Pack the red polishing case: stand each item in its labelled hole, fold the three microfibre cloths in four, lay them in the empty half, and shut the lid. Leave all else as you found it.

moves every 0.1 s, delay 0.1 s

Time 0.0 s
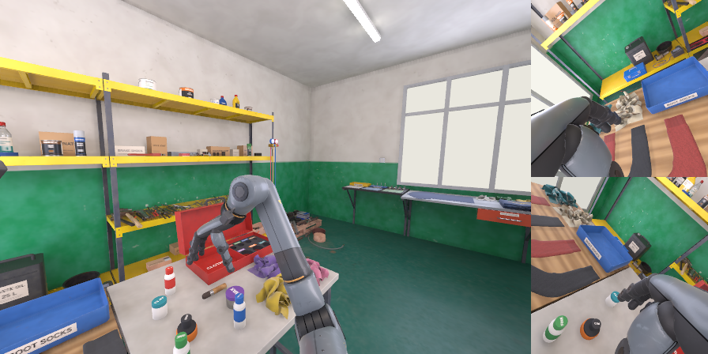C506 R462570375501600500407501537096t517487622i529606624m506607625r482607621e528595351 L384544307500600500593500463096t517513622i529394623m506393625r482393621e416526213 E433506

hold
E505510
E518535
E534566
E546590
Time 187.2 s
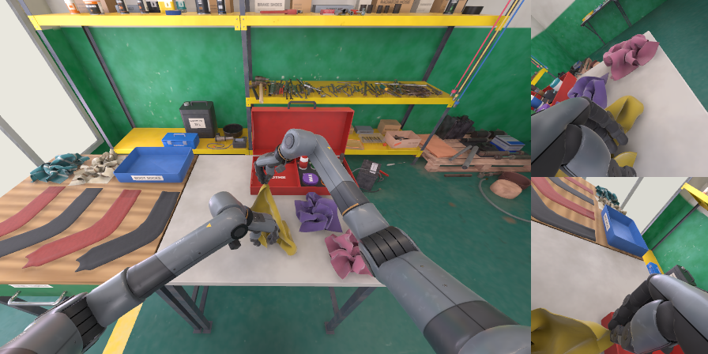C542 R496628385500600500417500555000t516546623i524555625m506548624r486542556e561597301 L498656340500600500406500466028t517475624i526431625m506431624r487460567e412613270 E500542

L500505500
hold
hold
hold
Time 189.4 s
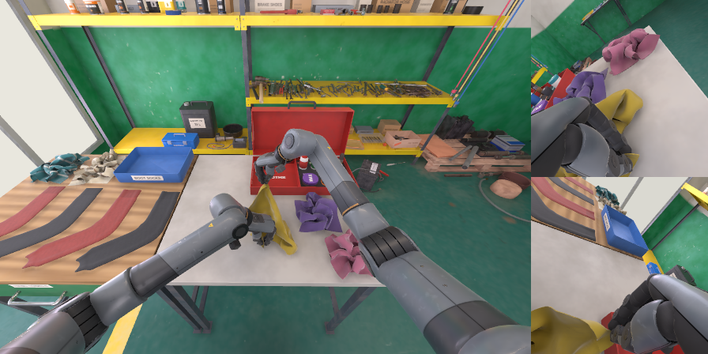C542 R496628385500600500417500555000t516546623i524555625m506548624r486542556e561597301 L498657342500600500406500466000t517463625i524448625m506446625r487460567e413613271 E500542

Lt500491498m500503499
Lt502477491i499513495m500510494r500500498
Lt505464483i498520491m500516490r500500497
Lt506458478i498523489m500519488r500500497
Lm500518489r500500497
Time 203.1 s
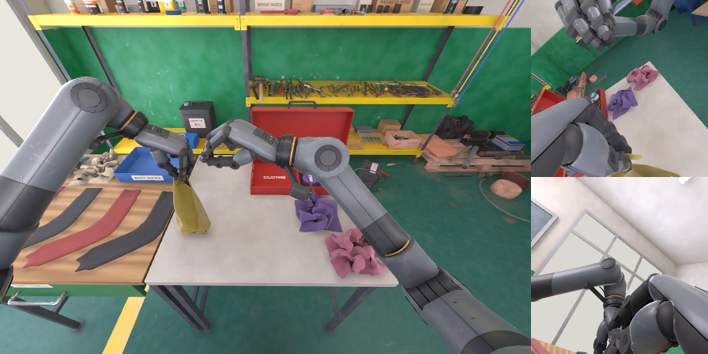C542 R471558330412547507457414527000t518543622i524554625m506550624r487541561e583609282 L444587347500600500402500480000t516461625i524448625m506450625r486457556e388582274 E500542

R516482515487513527500e506510481
R521491522484516525500e506510480
R525503528481518521500t500502499
R527516531478519517500e505509481
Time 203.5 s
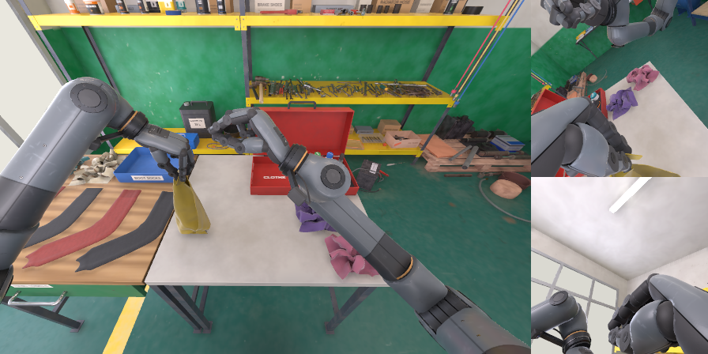C542 R478551338403514521499414551000t518544623i524555625m506550624r487541561e587613275 L444587347500600500402500480000t516461625i524448625m506450625r486457556e388582274 E500542

R528528530476520514500e505509481
R528540529474520509500e505507482
R526549524473519505500e505505483
R524556518472518502500e505504484
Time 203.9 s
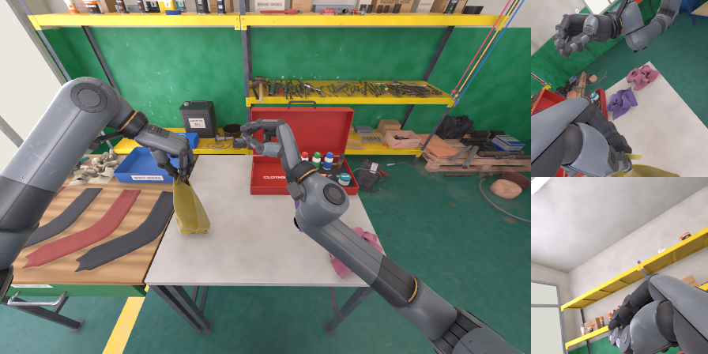C542 R492568354412513546533445577000t517544622i524555625m506550624r487541561e590616267 L444587347500600500402500480000t516461625i524448625m506450625r486457556e388582274 E500542

R522561511473516499500
R520562503474514496500
R518560497475511494500
R515556492476509494500e505500491
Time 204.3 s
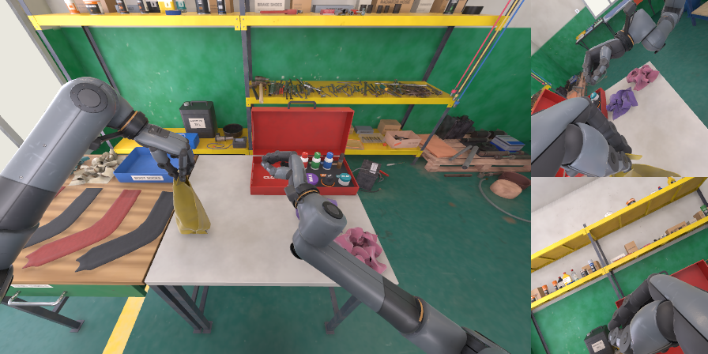C542 R500592357423534554547473584000t517543622i524555625m506550624r487541561e592617260 L444587347500600500402500480000t516461625i524448625m506450625r486457556e388582274 E500542

R512550488479508494500e504500492
R511543487482506494500e503501493
R509535487485504494500e502501494
R506526488488502495500e502500496
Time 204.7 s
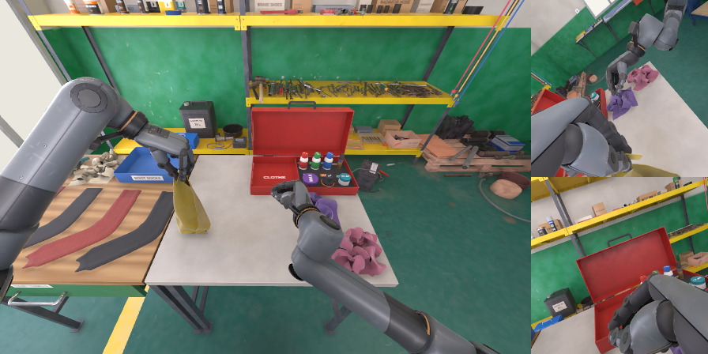C542 R506616351433558547554495584000t517543622i524555625m506550624r487541561e593618256 L444587347500600500402500480000t516461625i524448625m506450625r486457556e388582274 E500542

R504518491491501497500e501500497
R503510495495501498500e500500499
R501503498
hold
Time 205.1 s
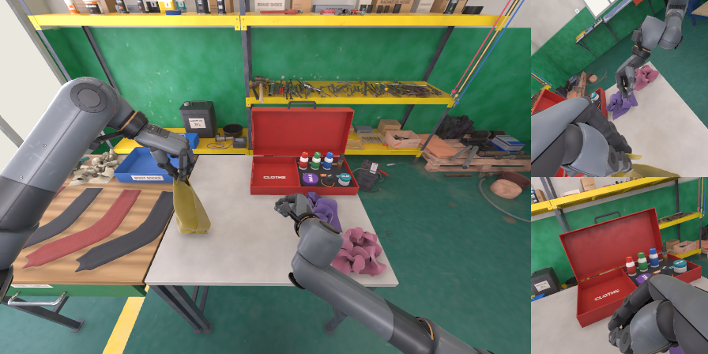C542 R508621348436564542555500583000t517543622i524555625m506550624r487541561e594618255 L444587347500600500402500480000t516461625i524448625m506450625r486457556e388582274 E500542

hold
Rt501499500i500499500m500501500r500500501
Rt500489501i501508500m500510501r500499503 L501500501
Rt500478501i501516500m500519501r500499505 L502500502500498500500
R500500500t500477501i502518500m500521500r500499505 L503499502500497500500
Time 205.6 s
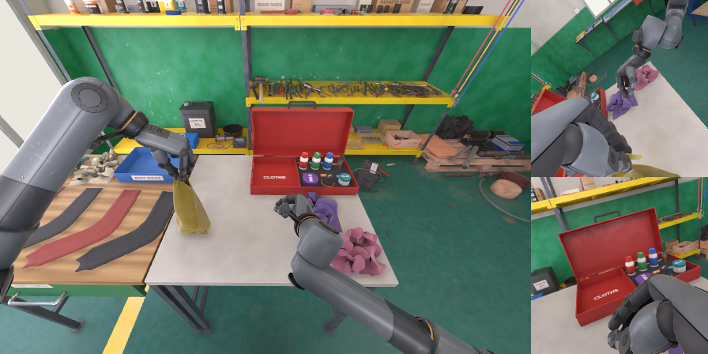C542 R508621348436564542555500584019t518529623i525566625m506564625r487540565e593618255 L444587347500600500402500478000t516461625i524448625m506450625r486457556e388582274 E500542

Rt500484500i501513500m500515500 L504499503500497500500
L505500504500496500500
Rt499498500 L507500504500495500500
Rm500501499 L508499505500494500500
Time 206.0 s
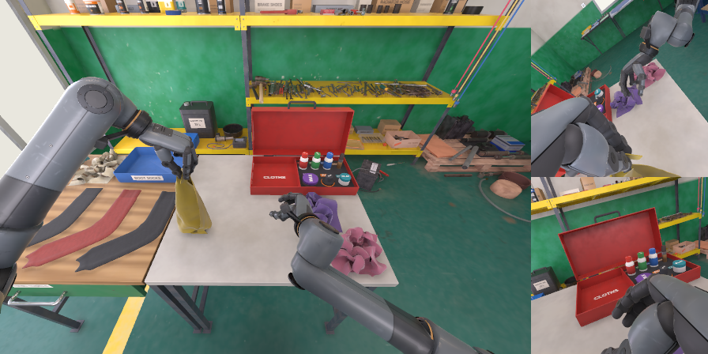C542 R508621348436564542555500584040t517518623i526575625m506575625r487540567e593618255 L447587349500600500404500472000t516461625i524448625m506450625r486457556e389582275 E500542

L508499506501493500500
L508500506501493500500
L508500506500493500500
L508499507500492500500
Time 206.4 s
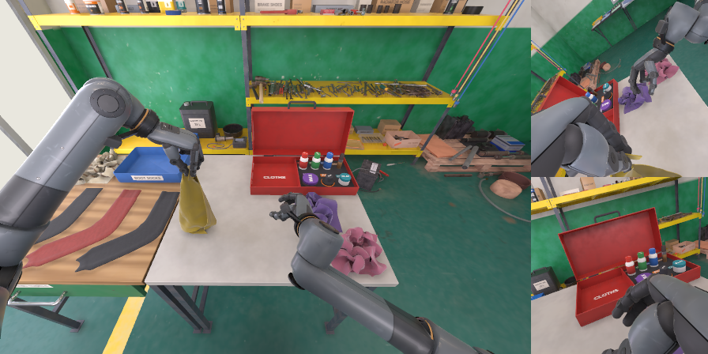C542 R508621348436564542555500583040t517518623i526575625m506575624r487540567e593618255 L450587352500600500407500463000t516461625i524448625m506450625r486457556e390582277 E500542

L509499507500492500500
L509499506500493500500
L508499506501493500500
L508499507501493500500
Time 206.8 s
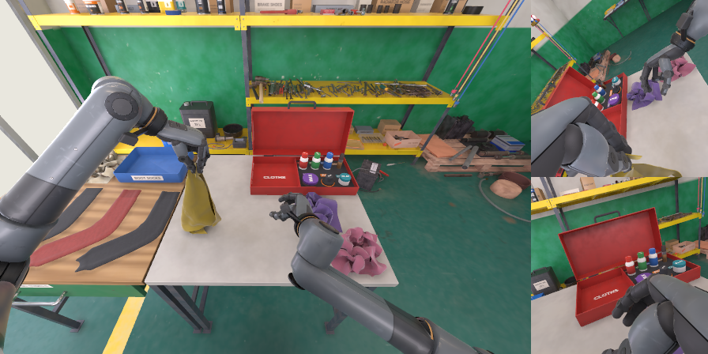C542 R508621348436564542555500583040t517518623i526575625m506575624r487540567e593618255 L453587355500600500412500452000t516461625i524448625m506450625r486457556e391581279 E500542

L508499507500493500500
L509500506500492500500
L509500506501492500500
L508499506501493499500
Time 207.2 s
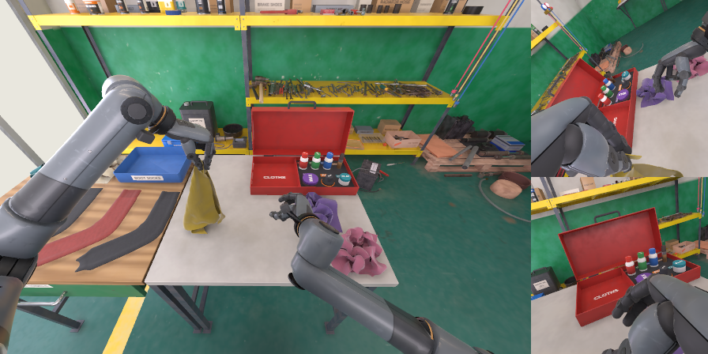C542 R508621348436564542555500583040t517518623i526575625m506575624r487540567e593618255 L458586358500600500419500441000t516461625i524448625m506450625r486457556e392581281 E500542

L508499506500493499500
L508500507500493500500
L509500507500493500500
L509499507501492500500
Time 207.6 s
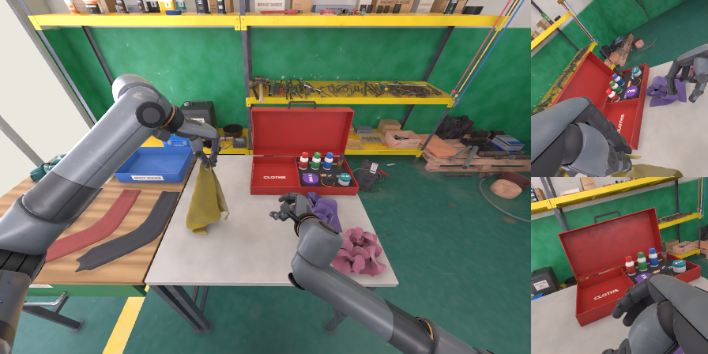C542 R508621348436564542555500583040t517518623i526575625m506575624r487540567e593618255 L461586361500600500425500434000t516461625i524448625m506450625r486457556e395581284 E500542

L508499506501492500500
L508499506500493500500
L508499506500493500500
L508499507500493500500
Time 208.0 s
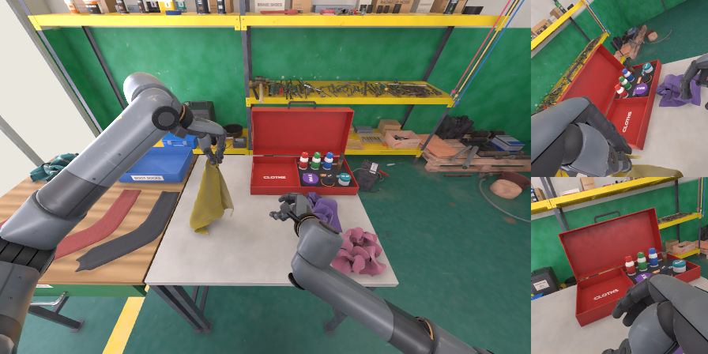C542 R508621348436564542555500583040t517518623i526575625m506575624r487540567e593618255 L465586364500600500434500425000t516461625i524448625m506450625r486457556e397581286 E500542

L508500506500493500500
L508500506501494500500
L507500505501495500500
L505499504500495500500
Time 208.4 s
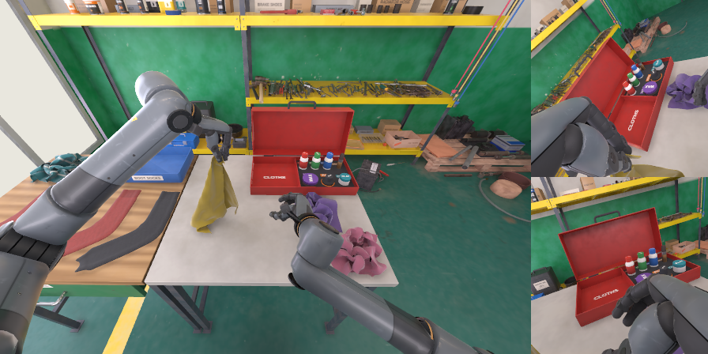C542 R508621348436564542555500583040t517518623i526575625m506575624r487540567e593618255 L468586367500600500440500420000t516461625i524448625m506450625r486457556e399581289 E500542

L504499503500496500500
L503500503500497500500
L502500502500498500500
hold
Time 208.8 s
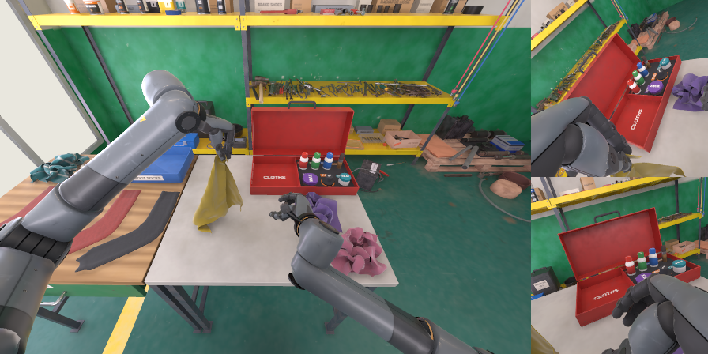C542 R508621348436564542555500583040t517518623i526575625m506575624r487540567e593618255 L469586368500600500444500417000t516461625i524448625m506450625r486457556e401580290 E500542

L501500500500499500500
hold
hold
hold
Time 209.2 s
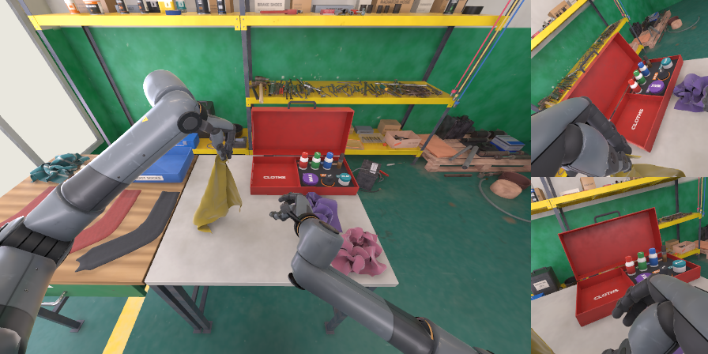C542 R508621348436564542555500584040t517518623i526575625m506575624r487540567e593618255 L469586368500600500445500417000t516461625i524448625m506450625r486457556e401580290 E500542

hold
hold
hold
hold
hold
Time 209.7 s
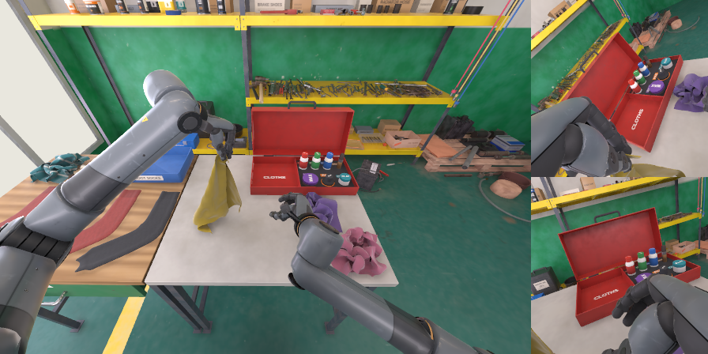C542 R508621348436564542555500584040t517518623i526575625m506575624r487540567e593618255 L469586368500600500445500417000t516461625i524448625m506450625r486457556e401580290 E500542

hold
hold
hold
hold
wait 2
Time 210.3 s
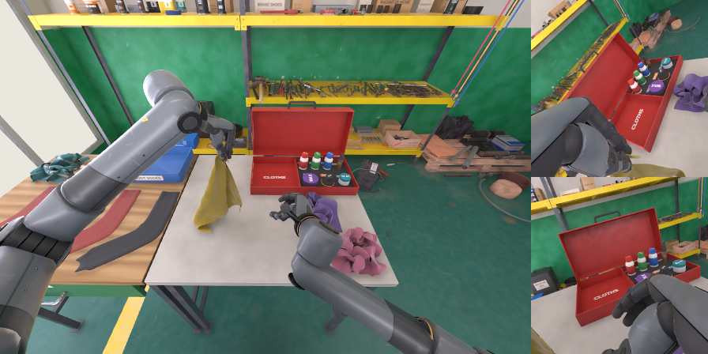C542 R508621348436564542555500584040t517518623i526575625m506575624r487540567e593618255 L469586368500600500445500417000t516461625i524448625m506450625r486457556e401580290 E500542

hold
hold
hold
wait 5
R498500500500501500500
